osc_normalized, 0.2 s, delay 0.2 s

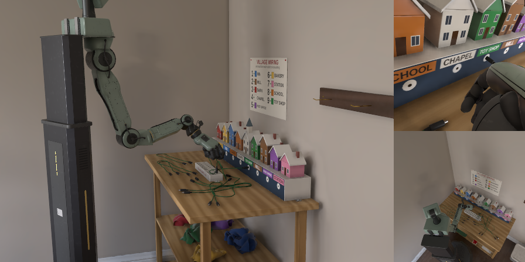R 636 -220 55, 37 1 -93, 4 -100 0, 21, tips 22 28 129, 22 85 130, 8 53 89, -13 48 80. Base. Camera -1096 -1793 613, 70 69 -17, 70 -71 -2

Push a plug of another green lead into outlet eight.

[0.073, -0.024, -0.141, -0.004, -0.004, 0.002, 0.63, 0.000, 0.000, 0.000, 0.000, 0.000, 0.000, 0.000, 0.000, 0.000, 0.000, 0.000, 0.000, 0.000, 0.000, 0.000]
